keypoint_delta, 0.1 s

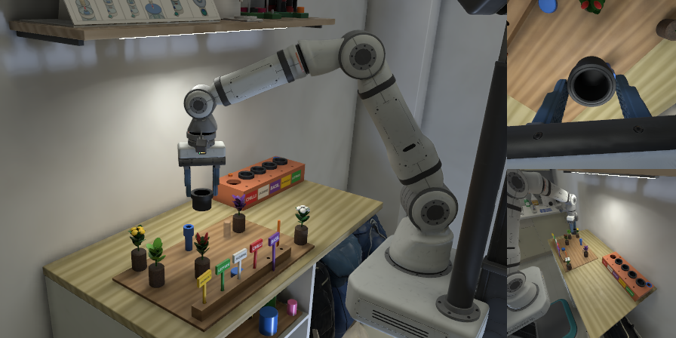R -111 467 1091, 1 100 -1, -98 1 -19, 55. Base. Camera 665, 1 35 94, 100 -3 0

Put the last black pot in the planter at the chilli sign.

R511504556494500500502500506
